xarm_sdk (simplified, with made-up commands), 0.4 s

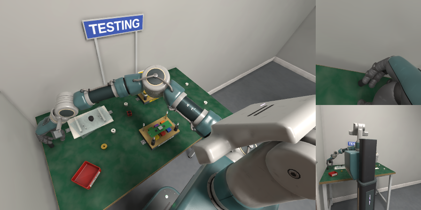R 618 204 852, -1 0 -100, 59 81 -1, 30, tips 15 24 124, 24 69 125, 6 69 125, -10 40 66, -22 39 60. Base. Camera 146 170 1460, 39 -54 -75, -73 -68 12
arm.set_servo_cartesian([617.7, 203.6, 852.1, -179.6, -0.5, 144.1])
arm.set_gripper_position(263)
arm.move_thumb(14.9, 24.1, 124.3)
arm.move_index(23.6, 68.8, 125.2)
arm.move_middle(5.9, 68.8, 125.2)
arm.move_ring(-9.8, 39.9, 66.0)
arm.move_little(-21.5, 38.7, 59.7)
base.move(0.0, 0.0, 0.0)

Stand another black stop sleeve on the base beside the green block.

arm.set_servo_cartesian([649.4, 235.8, 817.6, -180.0, 0.2, 133.1])
arm.set_gripper_position(261)
arm.move_thumb(14.6, 23.8, 124.4)
arm.move_index(23.6, 68.9, 125.2)
arm.move_middle(5.9, 69.1, 125.1)
arm.move_ring(-9.9, 40.7, 65.2)
arm.move_little(-21.1, 38.7, 59.4)
base.move(0.1, 0.0, 0.0)
